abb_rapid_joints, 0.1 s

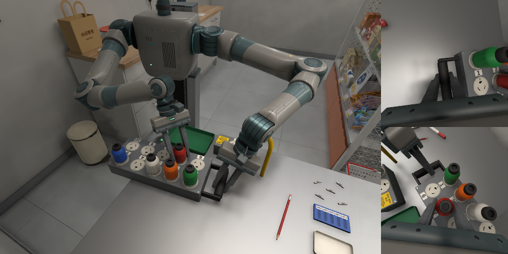R joints 73 -7 -74 92 -126 90 45, 568 251 88, 30 31 -90, 72 -70 0, 47. L joints 81 70 -89 102 -86 63 28, 610 413 30, 23 -29 -93, -5 -96 29, 30. Torso joints 677. Camera 1000 440 646, -71 -24 -66, -31 95 -2
T_ROB_R: MoveAbsJ [72.9,-7.0,-73.7,92.1,-126.0,90.3,45.0], vmax, fine, tool0;
T_ROB_R: g_MoveTo 47.3;
T_ROB_L: MoveAbsJ [80.8,70.3,-88.6,101.6,-86.5,63.1,28.4], vmax, fine, tool0;
T_ROB_L: g_MoveTo 29.7;
Set_torso [677.3];

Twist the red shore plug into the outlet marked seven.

T_ROB_R: MoveAbsJ [73.1,-7.3,-73.5,92.2,-126.5,91.3,47.0], vmax, fine, tool0;
T_ROB_R: g_MoveTo 64.3;
T_ROB_L: MoveAbsJ [80.7,70.4,-88.6,101.8,-86.5,63.0,28.5], vmax, fine, tool0;
T_ROB_L: g_MoveTo 0.0;
